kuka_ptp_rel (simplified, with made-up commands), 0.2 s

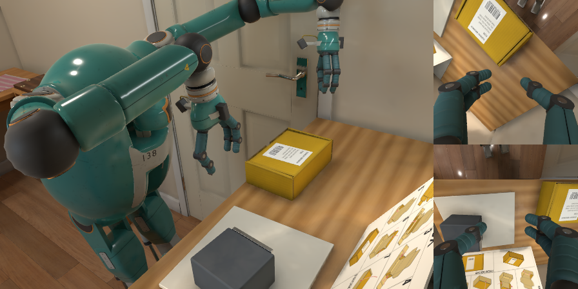R joints 105 63 -66 118 105 -89 -1, 399 -107 1078, 10 11 -99, 16 98 12, 62, tips 0 -40 146, 12 39 147, -12 39 147. L joints 102 77 -74 81 116 -87 -34, 532 298 1089, 6 -29 -96, -46 84 -28, 46, tips 0 33 146, 12 -31 147, -12 -31 146. Torso joints 468. Base. Camera 719 -694 1503, -42 75 -51, 89 44 -9

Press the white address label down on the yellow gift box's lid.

END
